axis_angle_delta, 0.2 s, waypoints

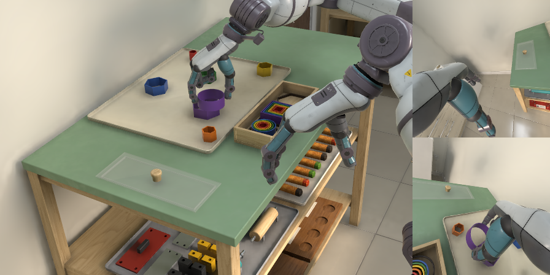R 766 -56 104, 1 0 -100, 92 38 1, 46, tips 21 13 153, 22 104 155, 9 55 78. L 468 442 256, 0 0 -100, -94 -35 0, 119, tips 22 14 152, 30 -130 154, 6 -130 154. Base. Camera 435 1254 843, 22 -81 -54, -97 -22 -6

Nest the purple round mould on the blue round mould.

right position: -5.4 1.5 -0.2; rotation: -0.16 0.62 -0.77 0.6; gripper: 3.1; thumb: 0.0 0.8 0.0; index: 0.1 -0.8 0.0; middle: 0.0 -0.1 0.1
left position: 0.0 0.0 0.0
base: 0.0 0.0 0.0
